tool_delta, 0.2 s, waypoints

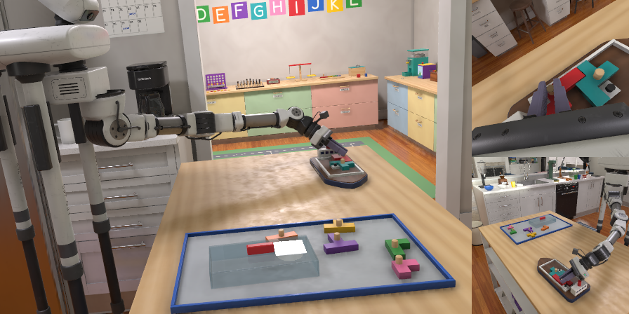R 353 468 1670, 75 59 -32, -40 1 -92, 13. Base. Camera 525, -2 26 97, 100 9 0

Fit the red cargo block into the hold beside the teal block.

R500500500499500499487 B500500500
